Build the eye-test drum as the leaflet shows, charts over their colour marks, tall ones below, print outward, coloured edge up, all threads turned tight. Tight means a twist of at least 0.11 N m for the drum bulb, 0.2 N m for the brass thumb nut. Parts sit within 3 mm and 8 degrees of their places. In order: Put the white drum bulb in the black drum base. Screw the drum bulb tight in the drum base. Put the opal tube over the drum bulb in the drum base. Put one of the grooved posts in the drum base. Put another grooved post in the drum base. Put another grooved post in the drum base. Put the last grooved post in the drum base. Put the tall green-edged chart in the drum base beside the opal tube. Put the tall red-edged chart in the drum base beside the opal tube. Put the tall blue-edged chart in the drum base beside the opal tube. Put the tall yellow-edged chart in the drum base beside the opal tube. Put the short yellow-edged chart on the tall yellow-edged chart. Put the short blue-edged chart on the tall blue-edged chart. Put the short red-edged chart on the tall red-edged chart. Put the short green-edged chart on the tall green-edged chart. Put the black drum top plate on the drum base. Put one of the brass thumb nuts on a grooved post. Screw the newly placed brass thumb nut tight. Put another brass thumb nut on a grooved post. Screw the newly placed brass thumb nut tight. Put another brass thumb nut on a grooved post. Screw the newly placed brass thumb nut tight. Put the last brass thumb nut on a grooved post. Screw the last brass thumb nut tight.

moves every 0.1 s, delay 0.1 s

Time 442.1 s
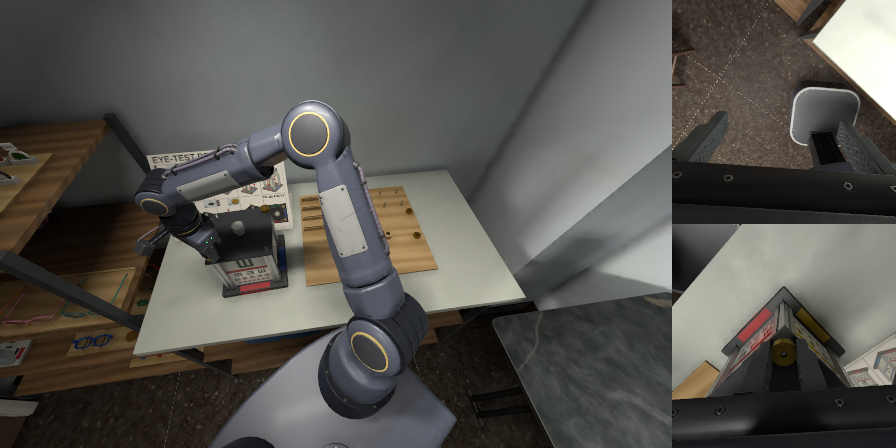C553 R419643334500600500419500558023e493558337 L363611259500600500574500568110e417537204 E458552

R502500500500561500500e496492489
R502500500500562500500
R502500500500562500500
R502500500500561500500
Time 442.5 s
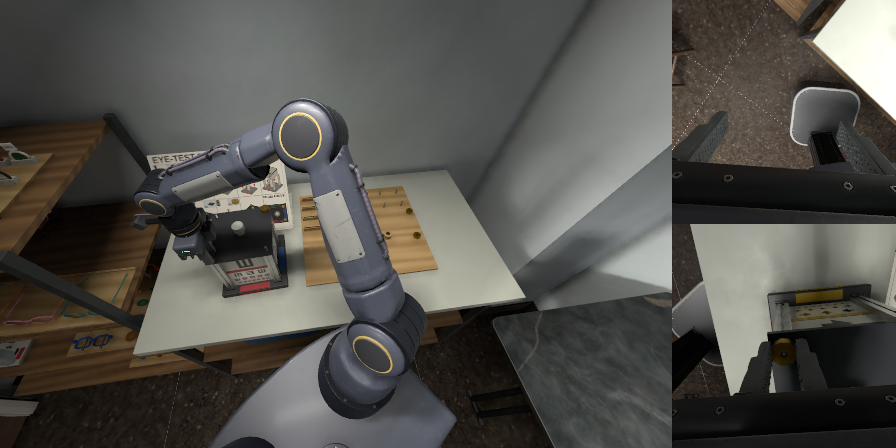C553 R419643334500600500492500600023e492554331 L363611259500600500574500568110e417537204 E458552

R502500500500563500500
R502500500500561500500
R502500500500561500500
R502500500500561500500
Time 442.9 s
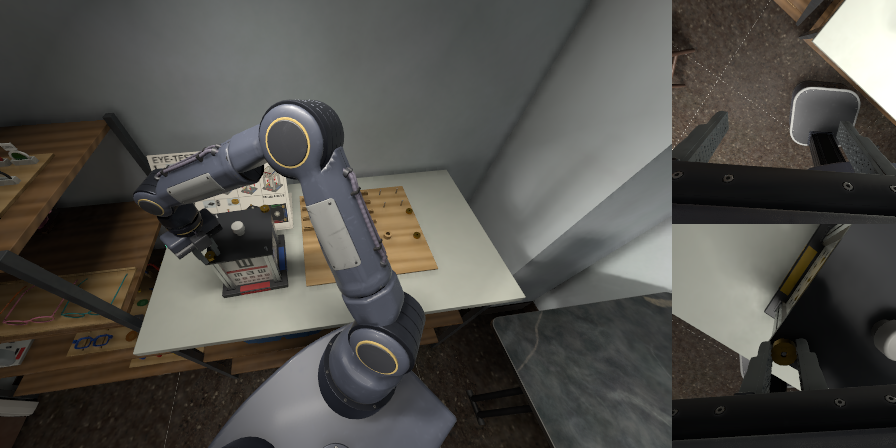C553 R419643334500600500572500569023e489550325 L363611259500600500574500568110e417537204 E458552

R502500499500562500500e494496487
R502500499500561500500
R502500499500549500500
R502500499500532500512
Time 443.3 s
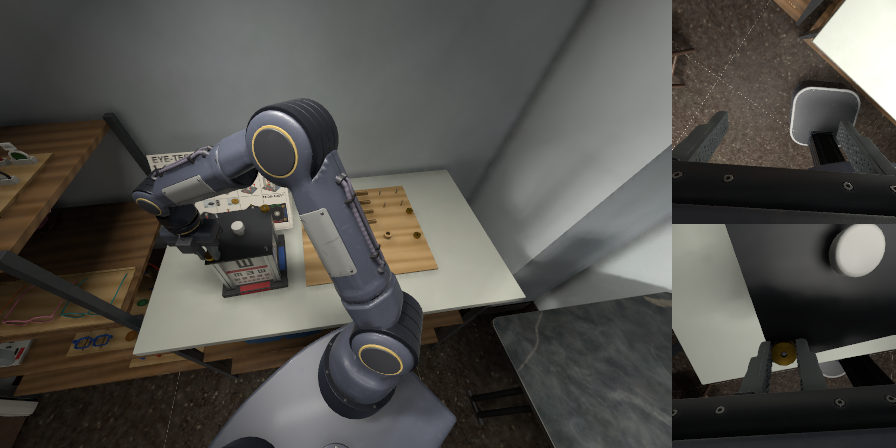C553 R419643334500600500600500491023e487548319 L363611259501600500574500568110e417537204 E458552

R502500499500504500500
R502500499500478500500
R502500499500456500500
R501500500500443500500
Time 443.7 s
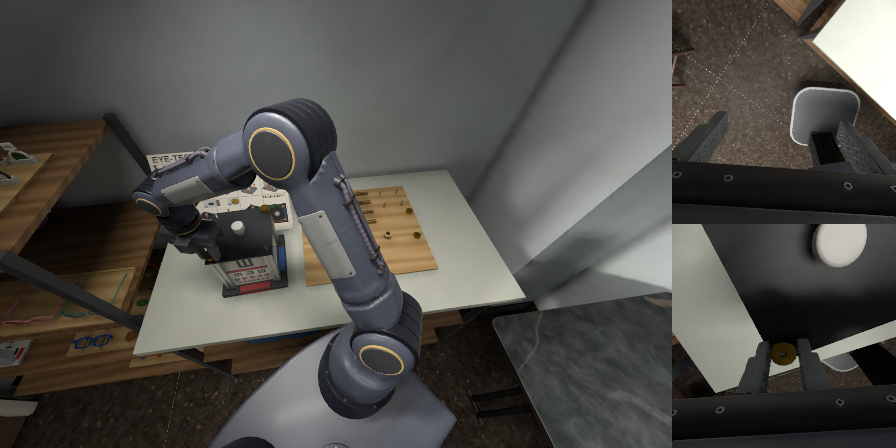C553 R419643334500600500600500495034e487547318 L363611259500600500574500568110e417537204 E458552

R501499500500438500500
R501499500500438500500
R501499500500438500500
R501500500500439500500
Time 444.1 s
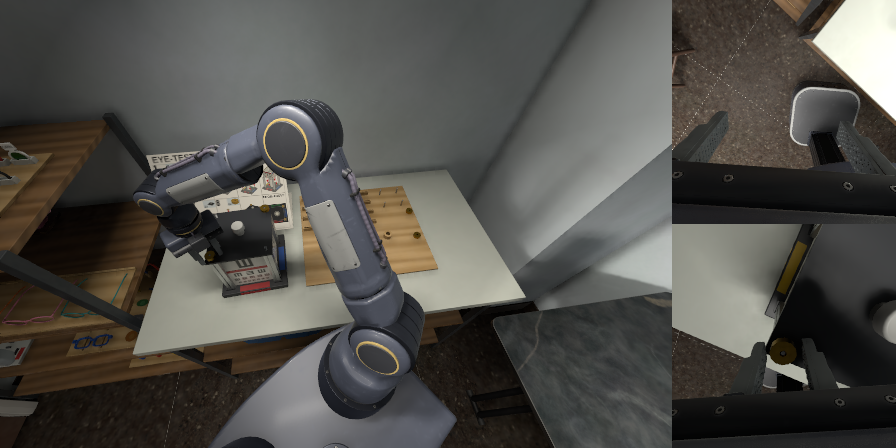C553 R419643334500600500568500573035e489550324 L363611259500600500574500568110e417537204 E458552

R501499500500439500500
R501499499500438500500e505511518
R501499500500439500500
R501500500500439500500
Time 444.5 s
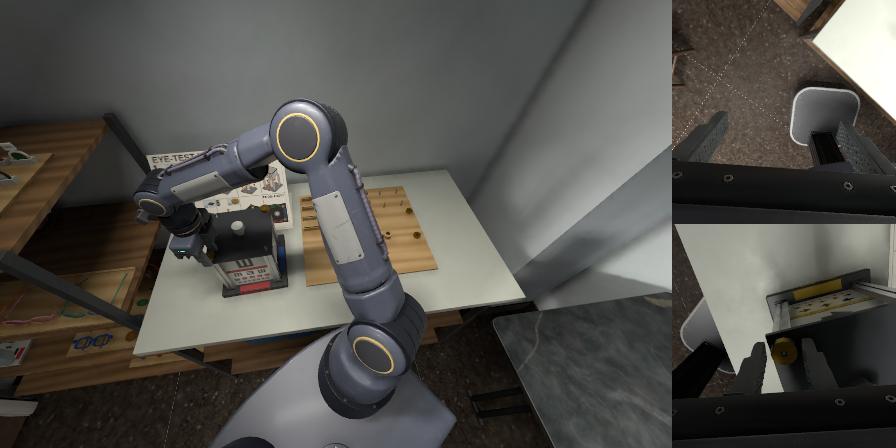C553 R419643334500600500487500599035e491553330 L363611259500600500574500568110e417537204 E458552

R501500499500439500500
R501499499500437500500
R501499500500439500500
R501500500500439500500
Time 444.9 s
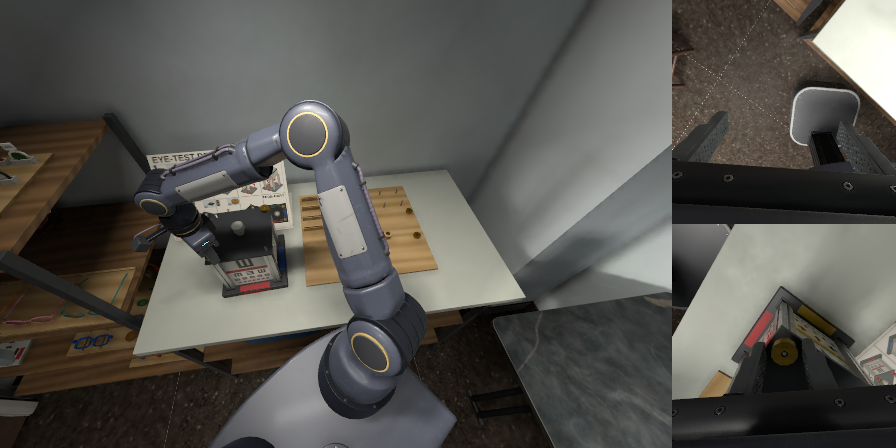C553 R419643334500600500416500554035e493557336 L363611259500600500574500568110e417537204 E458552

R501500500500438501500
R501499499500438501500e504514514
R502499499500439500500
R501500500501438500500
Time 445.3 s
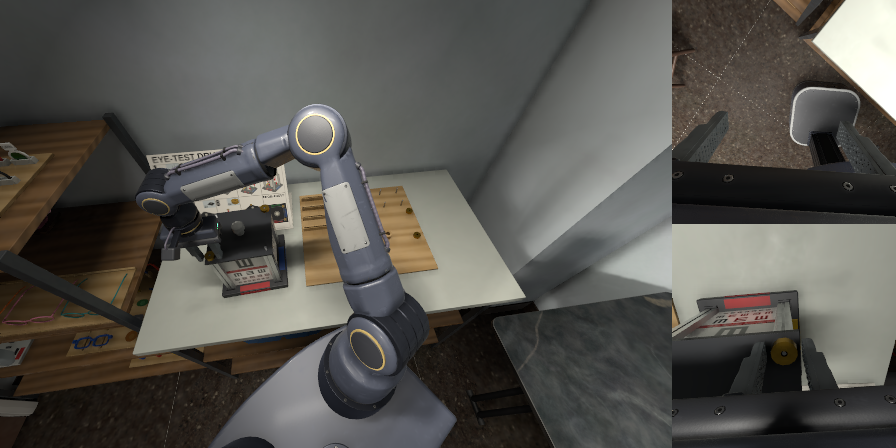C553 R419643334500600500405500470035e494562341 L363610259500600500574500568110e417537204 E458552

R501500500501438500500
R501500499500440500479
R501499499500452500500
R501499500500466500500e501510508
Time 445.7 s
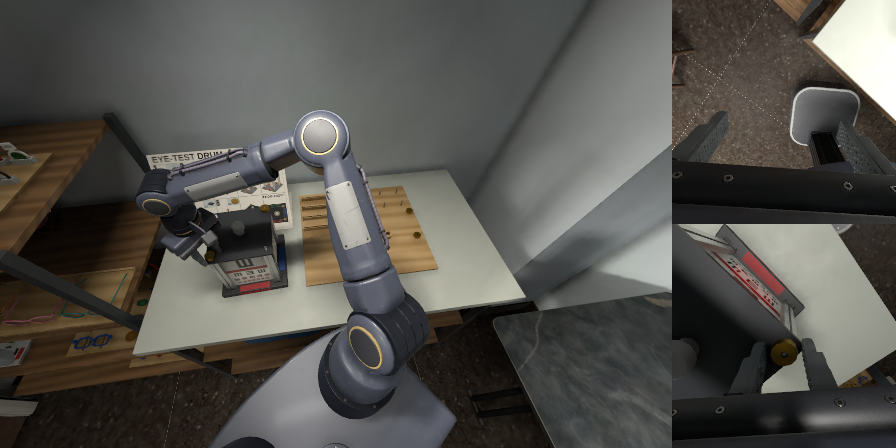C553 R419643334500600500459500409034e495567345 L363610259500600500574500568110e417537204 E458552

R501499500500481500500
hold
hold
R502499500
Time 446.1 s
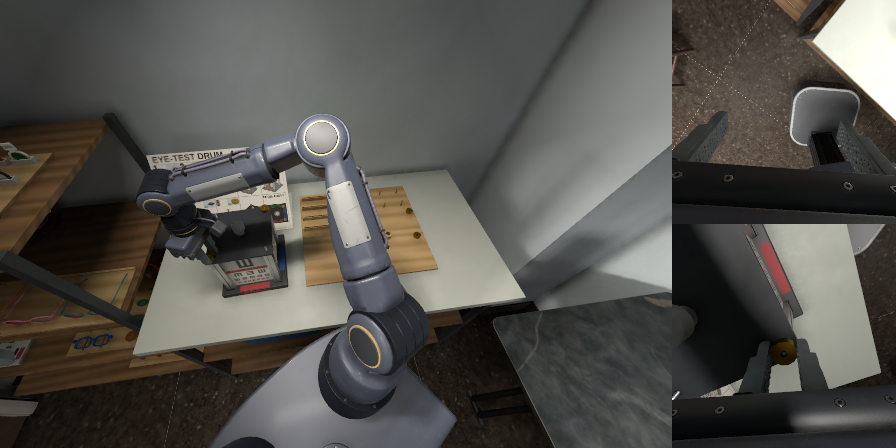C553 R419643334500600500482500402024e495570347 L363611259500600500574500568110e417537204 E458552

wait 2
R502499500500515500500
R502499500500531500500
R502499500500547500500
R502499500500556500500
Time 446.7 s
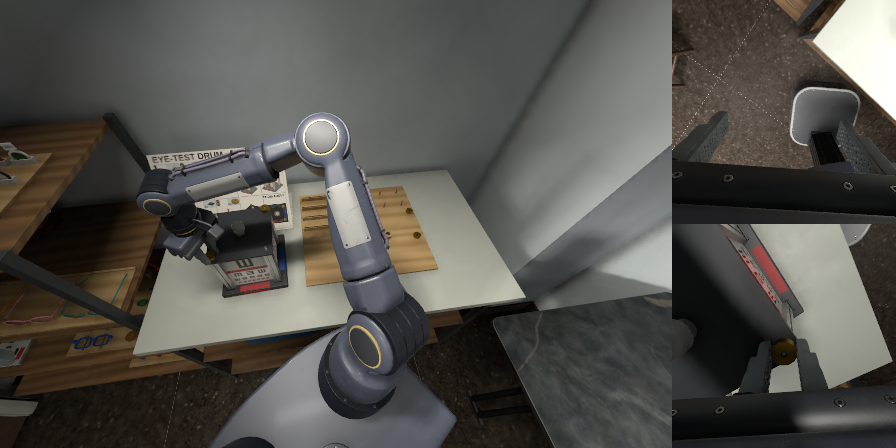C553 R419643334500600500463500407024e495568346 L363611259500600500574500568110e417537204 E458552

R502499500500562500500
R502499500500563500500e498489490
R502499500500564500500
R502499500500563500500
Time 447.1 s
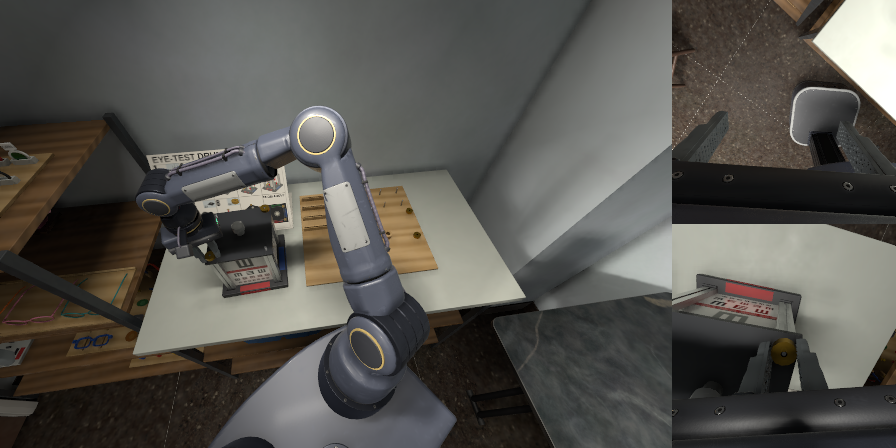C553 R419643334500600500407500464024e494563342 L363611259500600500574500568110e417537204 E458552

R502499500500562500500
R502499500500563500500
R502499500500563500500
R501499499500561500500e495492489
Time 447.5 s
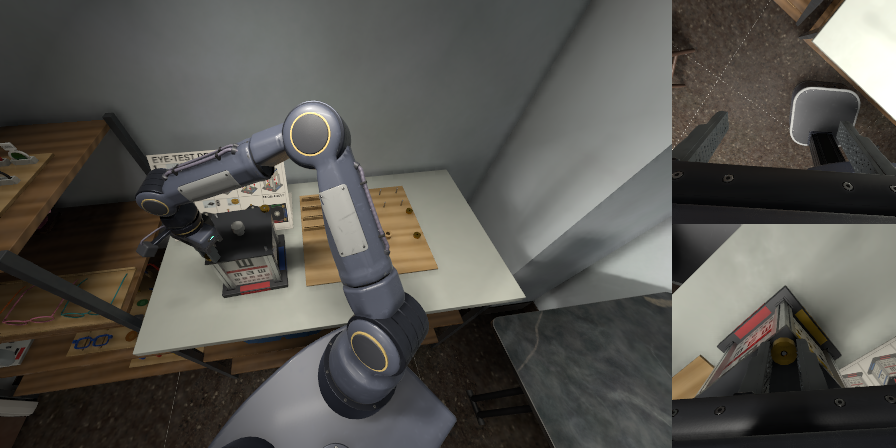C553 R419643334500600500414500552024e493558337 L363611259500600500574500568110e417537204 E458552

R501500499500562500500
R501500499500563500500
R501500500500562500500
R501500500500562500500
